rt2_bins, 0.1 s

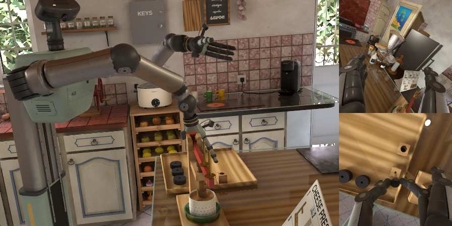R 603 63 133, 15 11 -98, 66 -75 2, 16, tips 0 -19 145, 23 83 143, 0 15 146, -23 83 143. L 694 149 564, 85 -51 -7, -44 -79 44, 126, tips 0 76 145, 23 -74 147, 0 -74 147, -23 -74 147. Base. Camera 846 -1233 675, -26 93 -26, 97 25 -7

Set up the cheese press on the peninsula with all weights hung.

0 126 130 131 134 128 123 252 128 128 128 128 128 128 128 128 128 128 128 128 128 128 128 128 128 128 0 128 128 128 128 128 128 128 128 128 128 128 128 128 128 128
